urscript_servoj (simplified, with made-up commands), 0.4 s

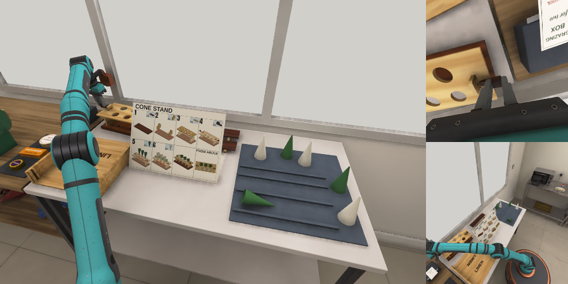R joints -34 41 43 -7 88 40, 904 530 118, 17 -3 -98, 12 99 0, 20. Camera -16 -319 700, 77 18 -61, 24 -97 1
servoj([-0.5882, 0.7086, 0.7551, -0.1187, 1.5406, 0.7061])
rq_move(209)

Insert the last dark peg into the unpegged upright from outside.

servoj([-0.5834, 0.6947, 0.7876, -0.1183, 1.5218, 0.7034])
rq_move(234)
